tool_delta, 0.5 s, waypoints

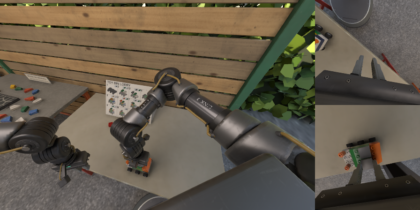R -94 593 182, 0 100 0, 96 0 -27, 31. L -352 564 150, 0 100 0, -97 0 -23, 24. Base. Camera 715, 0 70 72, 100 0 0

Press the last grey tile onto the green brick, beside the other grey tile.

R499500507500500500489 L500500500500499500500 B500500501
